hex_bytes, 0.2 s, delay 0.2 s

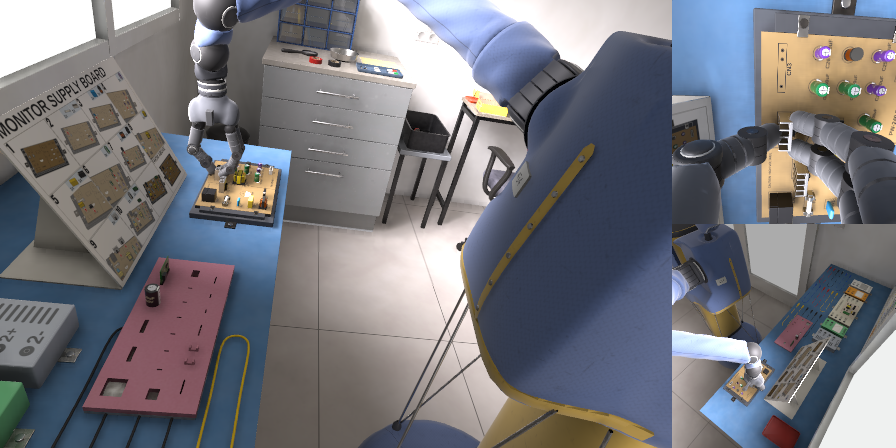R -207 481 931, 8 100 -1, 100 -8 2, 6, tips 0 -14 175, 15 14 178, -15 14 178. Camera 531, 9 53 84, 99 -17 0

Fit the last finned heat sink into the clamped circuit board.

8018067FD800800801FFF80070A8778008B584D8008C6857
